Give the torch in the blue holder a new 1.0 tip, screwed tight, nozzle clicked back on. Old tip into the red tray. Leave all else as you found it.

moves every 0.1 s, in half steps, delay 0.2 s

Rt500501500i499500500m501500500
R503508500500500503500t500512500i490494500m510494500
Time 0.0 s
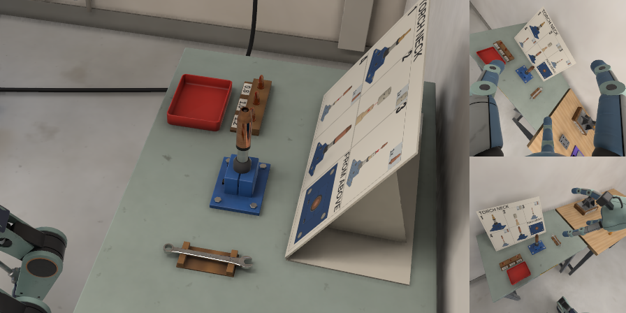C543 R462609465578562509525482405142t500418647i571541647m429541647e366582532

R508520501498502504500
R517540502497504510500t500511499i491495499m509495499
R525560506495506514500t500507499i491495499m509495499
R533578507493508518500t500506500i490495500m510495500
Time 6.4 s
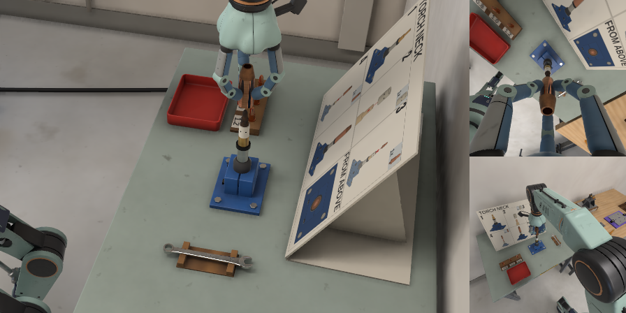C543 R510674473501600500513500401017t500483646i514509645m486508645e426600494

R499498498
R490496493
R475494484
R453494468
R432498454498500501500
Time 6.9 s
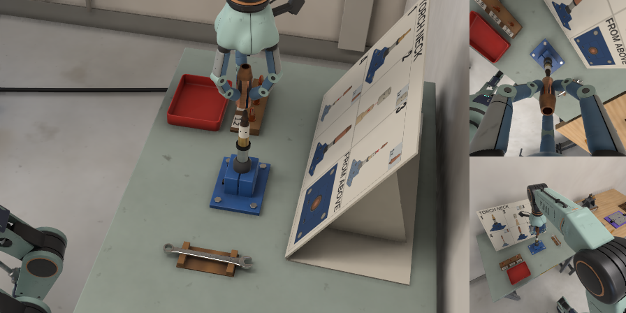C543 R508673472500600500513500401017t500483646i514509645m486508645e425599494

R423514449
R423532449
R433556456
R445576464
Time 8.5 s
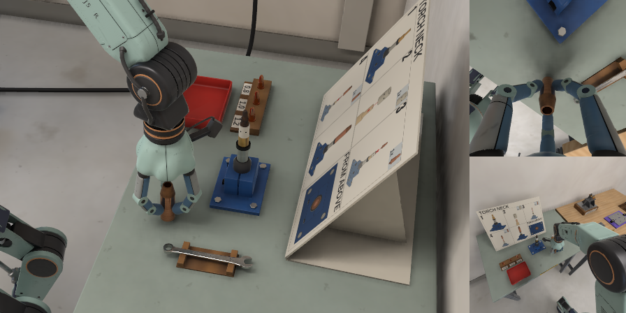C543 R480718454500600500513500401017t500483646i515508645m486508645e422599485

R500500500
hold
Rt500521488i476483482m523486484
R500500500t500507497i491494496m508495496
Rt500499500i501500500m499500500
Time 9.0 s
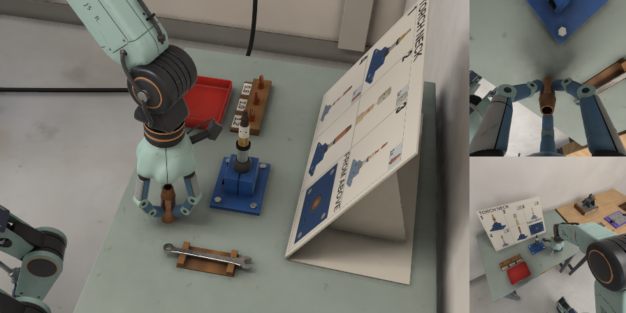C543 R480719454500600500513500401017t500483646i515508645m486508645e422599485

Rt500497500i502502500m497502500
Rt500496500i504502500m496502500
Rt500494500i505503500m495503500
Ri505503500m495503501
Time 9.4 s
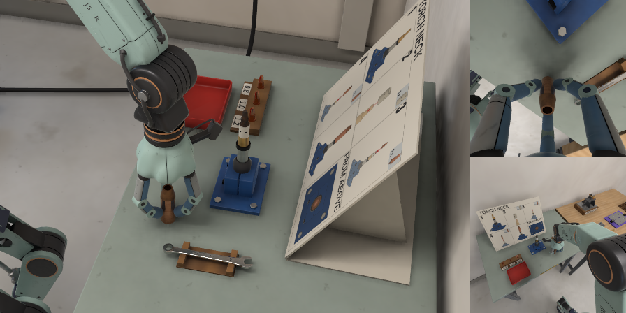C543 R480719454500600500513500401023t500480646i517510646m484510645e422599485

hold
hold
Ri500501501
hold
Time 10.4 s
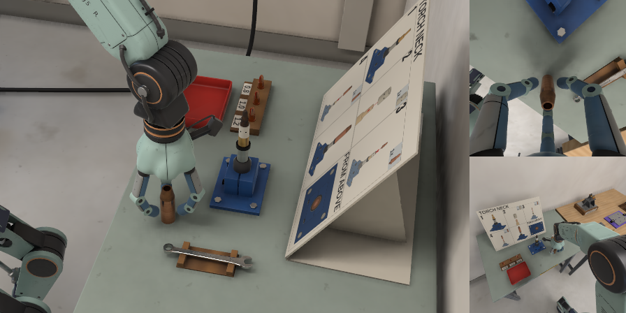C543 R480716454500600500513500401034t500474646i522513647m479513646e421598486

R512460483498508501500
R529476462498514501500
R545488440497520500500
R555504424496524501500
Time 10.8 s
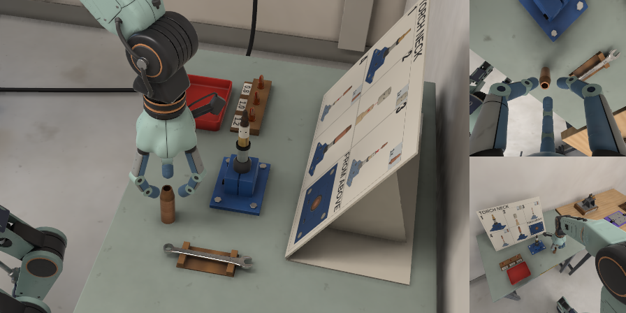C543 R481704452500600499510499401034t500474646i522513647m479513646e417595487

R557516423496526501500
R548532438494524499500
R531542456494522499500
R517540477496514498500
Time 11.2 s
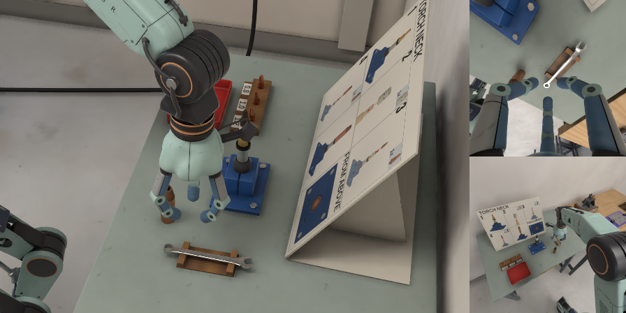C543 R492704437499600497493497400034t500474646i522513647m479513646e426604479

R507534492499508498500
R502520499499504498500
hold
hold
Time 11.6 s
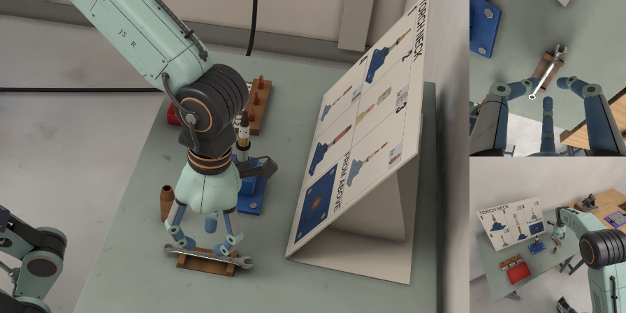C543 R497712431498600495482495402034t500474646i522513647m479513646e431611475

hold
Rt500504500i497498499m503498500
R500504500t500506498i491494496m508495497
R500508500t500504501i497498500m503498501
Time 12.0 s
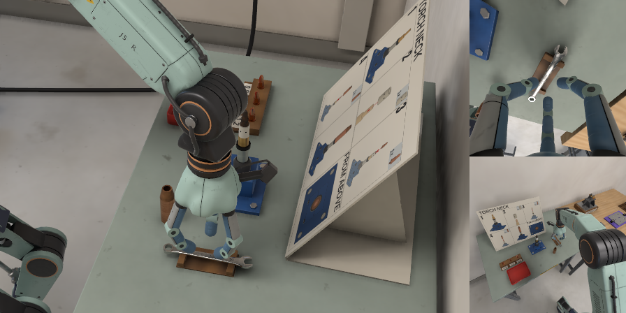C543 R497713431499600495481495402034t500474646i522513647m479513646e431611475

R500512500t500508497i489493495m510494495
R500512500t500498501i502501501m498501501
R500510500t500498500i503501501m497501501
R501510502t500496502i506503503
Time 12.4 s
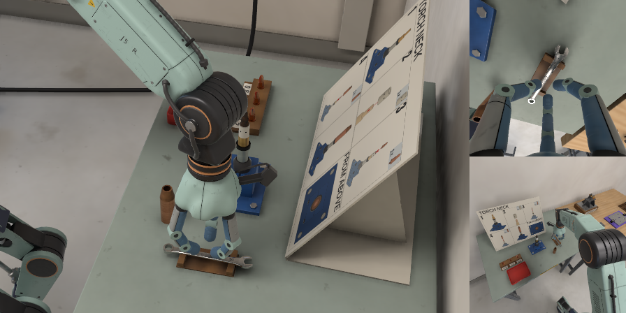C543 R497715431499600495481495402017t500482645i514508644m486508644e432612475

R501510502t500499501
R502510499m499501501
R502510499
R500512500
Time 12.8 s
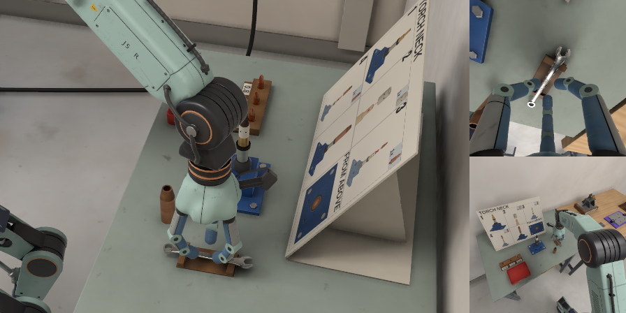C543 R497717431499600495481495402026t500478647i518510646m482510646e433613474

R500512500
R500510500
R500508500
R500508500
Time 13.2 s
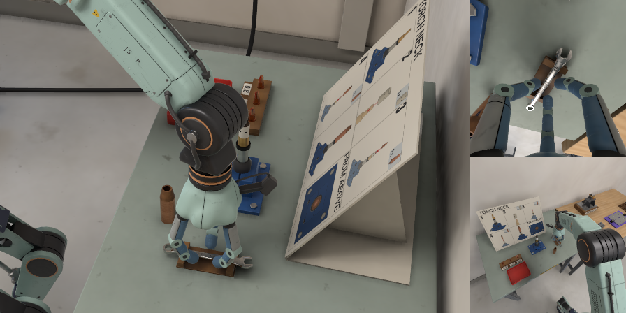C543 R497720431499600495481495402027t500478647i518510647m481511647e433614474

R500506500
R500506500
R500506500
R500504500
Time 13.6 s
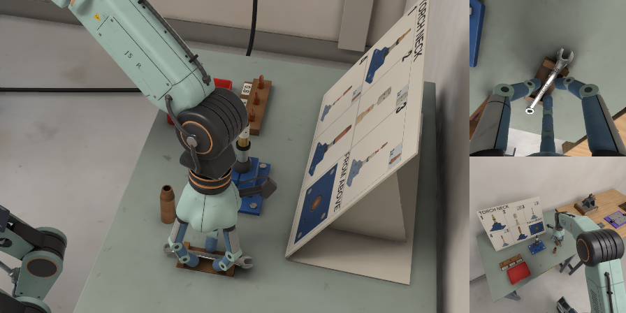C543 R497721431499600495481495402027t500478647i518510647m481511647e434615474

R500504500
R500506500
R500500500
hold
hold
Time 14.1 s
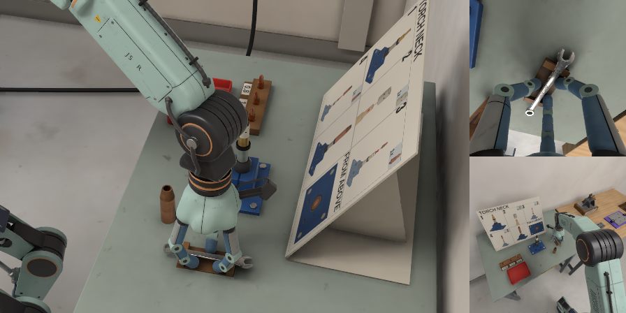C543 R497722431499600495481495402027t500479646i518510647m481511647e434615473

hold
hold
hold
R500498500
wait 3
Rt500505500i496498500m505497500
hold
Rt500505500i496498500m505497500
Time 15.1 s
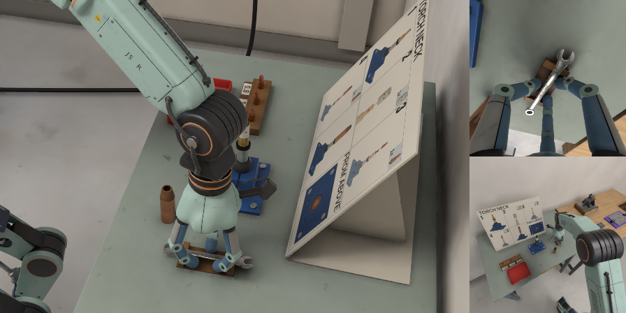C543 R497722431499600495481495402027t500479647i518510647m481511647e434615474

Rt500505500i495498500m505497500
Rt500501500i496497500m505497500
Ri495497500m506497500
Rt500499499i495496499m506496499
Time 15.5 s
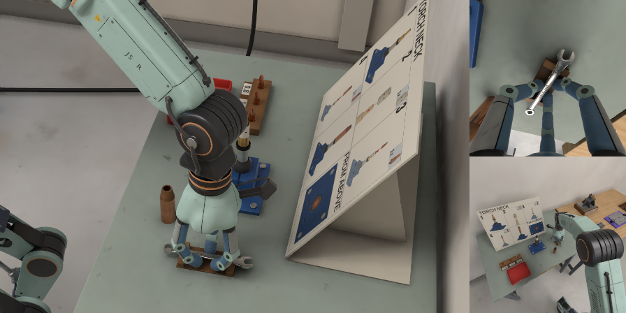C543 R497722431499600495481495402016t500484647i514509647m487508647e434615474

Ri495496499m506496498
Ri495496500m506495499
Ri495497500m505496499
Rt500503499i498499499m502498499
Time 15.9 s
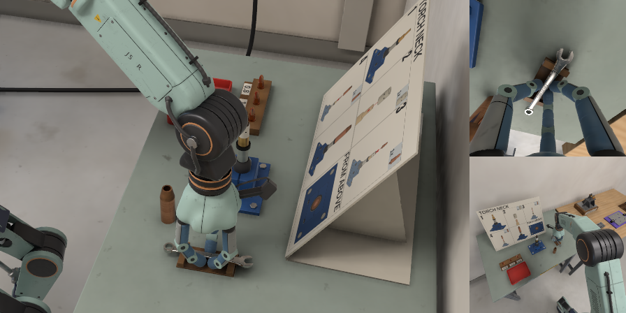C543 R497722431499600495481495402010t500481647i509506647m492506647e434615474

Rt500506498i495496496m505496496
R500500500t500508497i494496495m506495495
Rt500508497i494495495m507495495
Ri494495496
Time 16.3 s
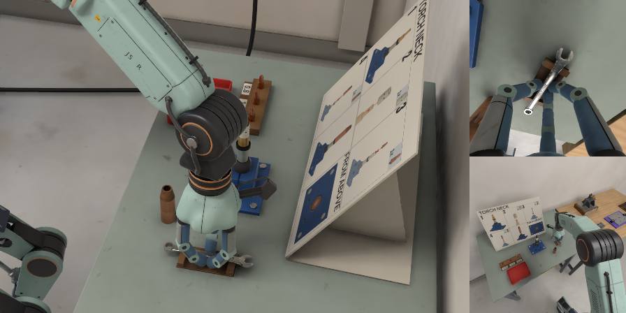C543 R497722431499600495481495402007t500481647i507505647m494505647e434615474

Rm506495496
hold
hold
R500490500t500513494i488492492m512491492
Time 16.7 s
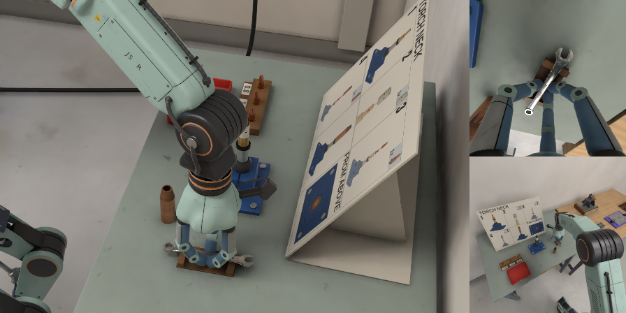C543 R497722431499600495481495402006t500482647i507504646m494504646e434615474

R500482500t500521489i479486484m521486483
R500474500t500525486i474484478m526483477
R500466500i474484478
R498446504502504499500m526484477
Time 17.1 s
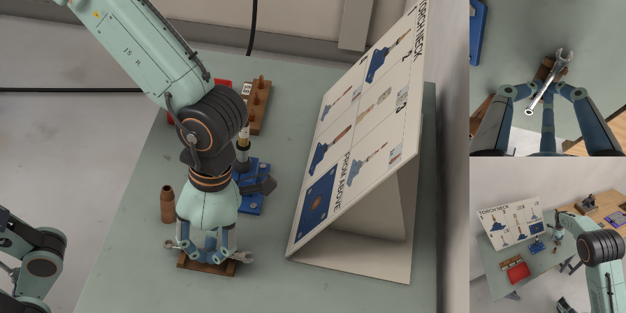C543 R497719431499600495481495402004t500483647i506504646m495504646e434614474

R497426510503508498500
R494414525504510499500
R489412541504512499500
R486420561506514498500
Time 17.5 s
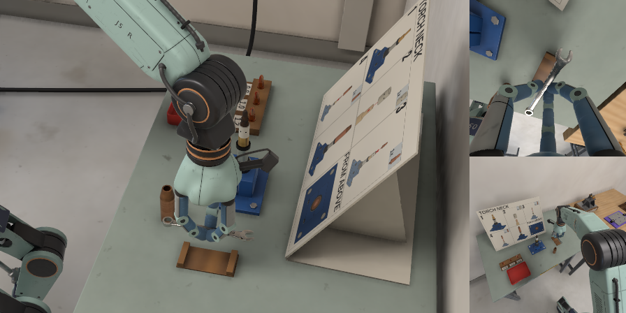C543 R497706433500600496477496403004t500483646i506504645m496504646e430609476

R481438577506514498500
R478456590506512498500
R477472598506512498500
R477486601506512501500
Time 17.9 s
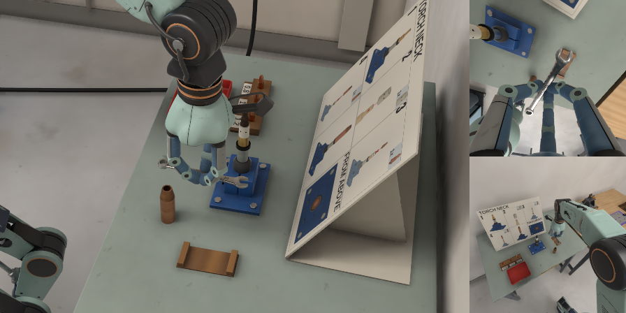C543 R494691447502600499468500405004t500483646i506504645m496504646e422599484

R478496600506510501500
R485500592506508501500
R494500578506508501500
R503500550
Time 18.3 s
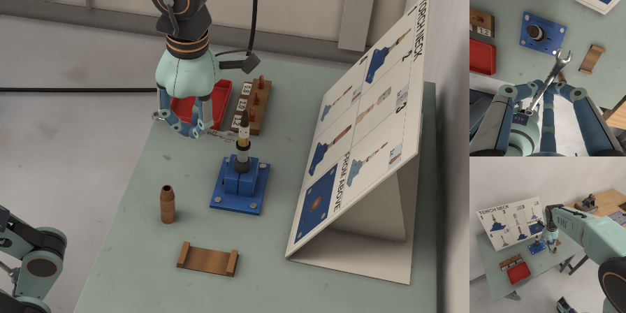C543 R489688469503600502460503408004t500483646i506504645m496504646e413591494

R511500527503504500500
R509500511503502500500
hold
hold
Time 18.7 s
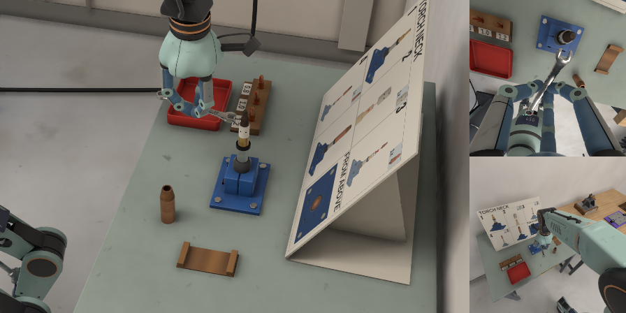C543 R490688478502600504457505410004t500483646i506504645m496504646e412590497

hold
R502502499
R507502500500502500500
R510502500
R510502500500502500500
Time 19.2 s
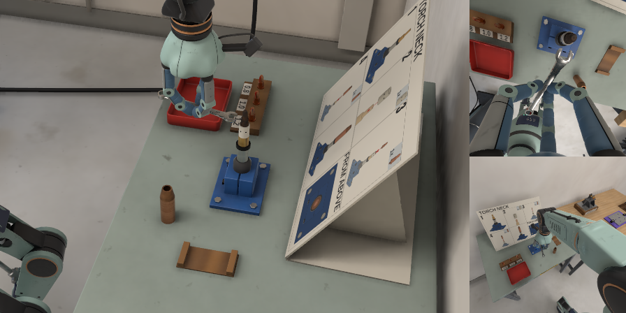C543 R490688478502600505457505410004t500483646i506504645m496504646e412590497

R507502500
R506502498
R506500498
R507500500
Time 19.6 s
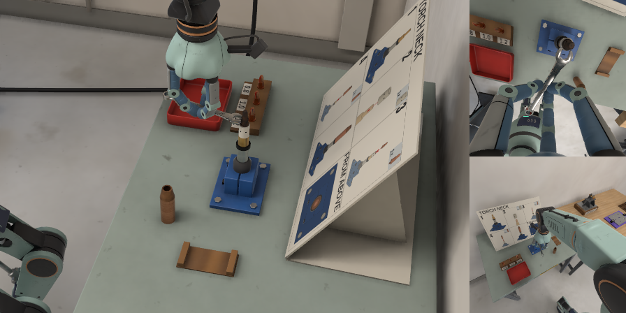C543 R492689478502600505456505411004t500483646i506504645m496504646e414591497

R507500500
R508502497
R509502495
R510502497
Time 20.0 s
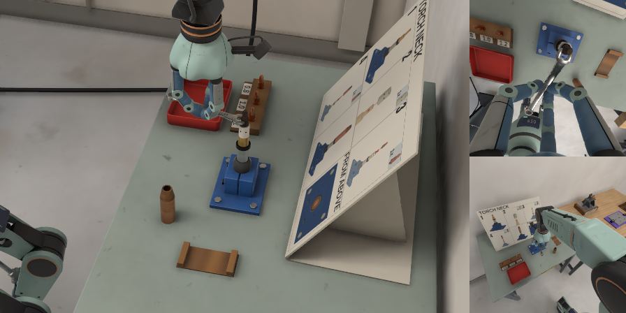C543 R493689478502600505456505411004t500483646i506504645m496504646e415592496

hold
R502500499
R502500499
hold
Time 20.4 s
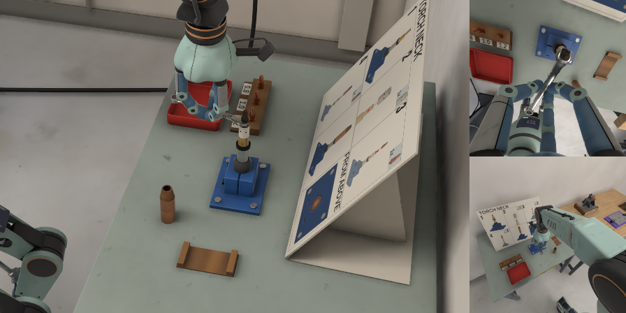C543 R495689478502600505456505411003t500483646i506504645m496504646e416593496

hold
R502500496500496500500
R500500493500490500500
R499500488500480500500
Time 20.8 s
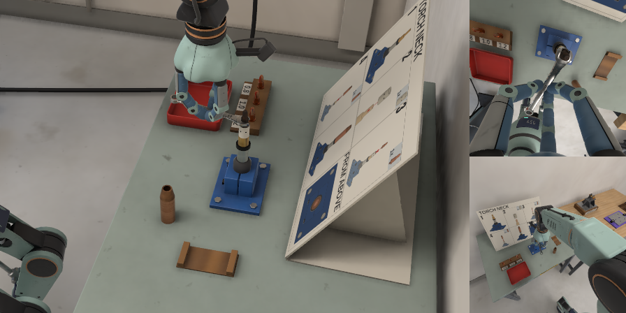C543 R495689478502600505456505410003t500483646i506504645m495504646e416593496

R499500486500474500500
R499500483500472500500
R500500480499470498500
R500498477497470500500
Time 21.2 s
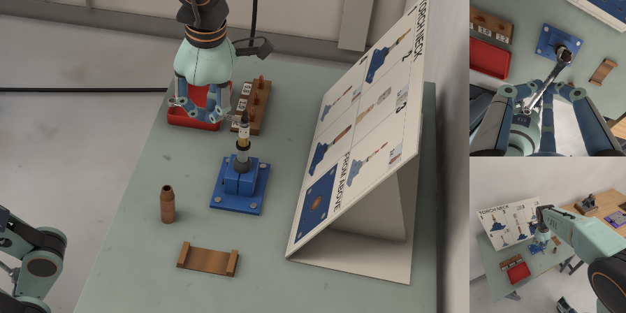C543 R495689476501600505470506405003t500482647i505503645m495503645e417593495

R499498476498470501500
R502500476500470500500
R503500478500470500500
R504500479499468498500
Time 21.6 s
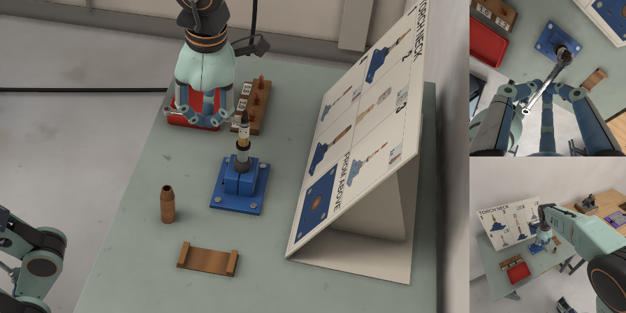C543 R495689472500600505492505400003t500482647i505503645m495502645e418594494

R505500481499470498500
R507500482500470500500
R506500485498470501500i475486479
R507500487498470501500
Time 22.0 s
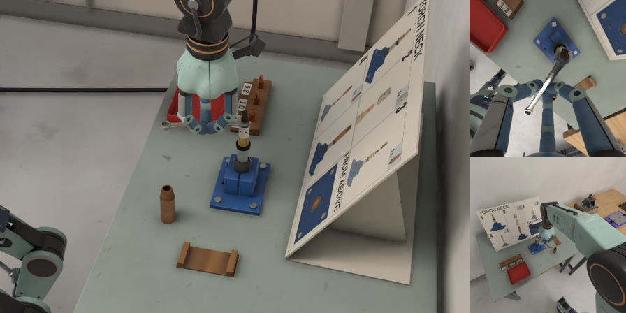C543 R495689468499600505514505401003t500482647i505503645m495503645e419595492

R507500487500472500500
R507500490500478500500
R505500494500486500500
R503500498500494500500
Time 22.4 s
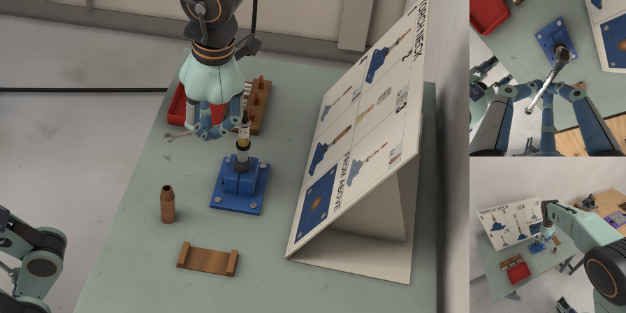C543 R497689465498600505535505407003t500483647i505503645m495503645e421597491

hold
R500500500
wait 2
R496500495
R490500490
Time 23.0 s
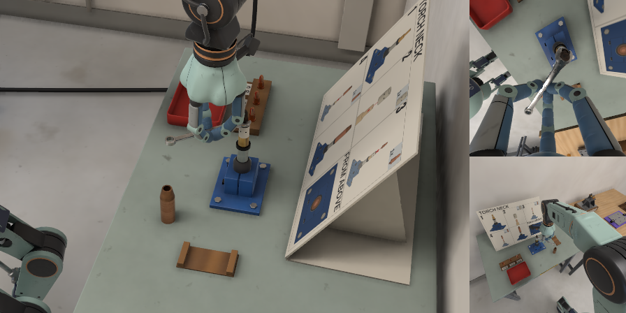C543 R497689465497600505539505408003t500483647i505503645m495503645e422597490

R485500487
R482500483
R483498468499504498500
R487498450499510498500
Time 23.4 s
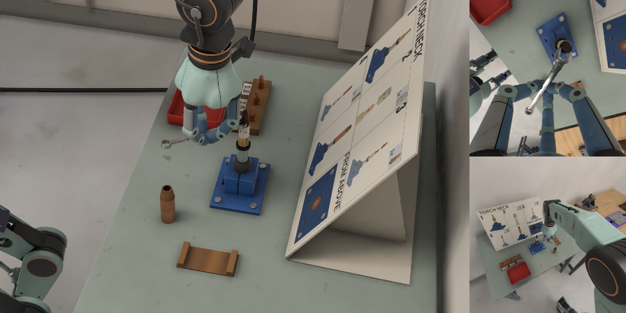C543 R495689463498600505539505408003t500483647i505503645m495503645e421597490

R497500427497518500500
R510504411496526501500
R517518411497532500500
R518534418497536500500
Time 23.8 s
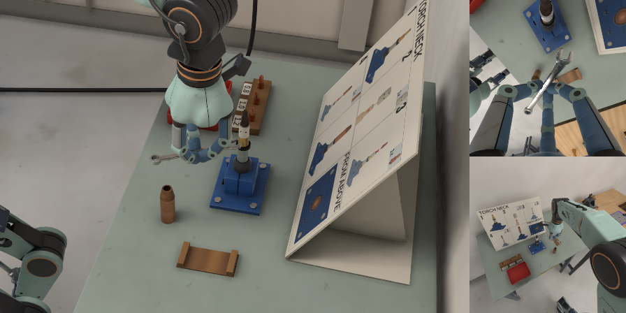C543 R493689450499600504530504405003t500483647i505503645m495503645e420597486

R514552436497536500500
R511566451494536499500
R508582468494534499500
R507590480496532498500
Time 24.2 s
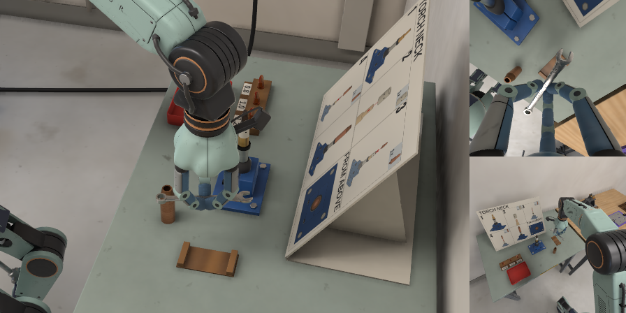C543 R496698434499600502504503400003t500483647i505503645m495503645e426605477

R503582490497524500500
R499568496497516500500
R500542500499508498500
R501524502
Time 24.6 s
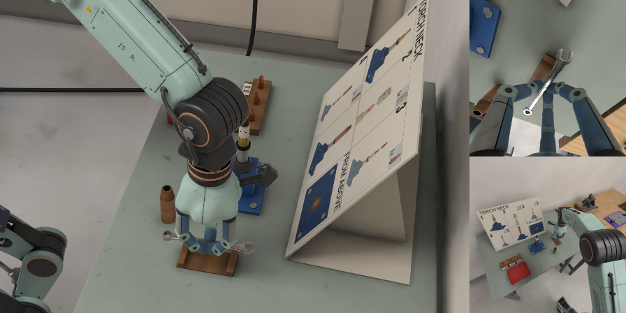C543 R497716430499600500483500401003t500483647i505503645m495503645e432613473

R500516500
R498514501
R500508500
hold
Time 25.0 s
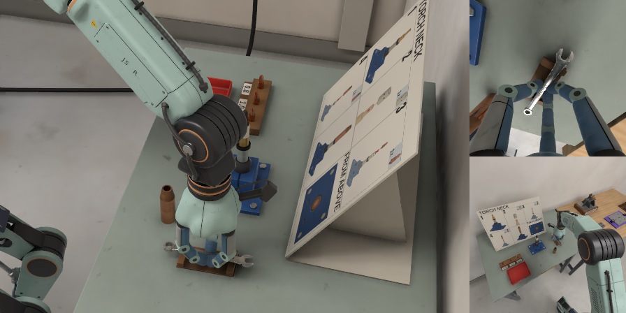C543 R497721430500600500481500402003t500483647i505503645m495503645e434616472

R500500500
hold
Rt500519490i480488485m521488484
Rt500507498i493496496m508495496
Rt500499500i501500500m499500500
Rt500497500i502501500m497501500
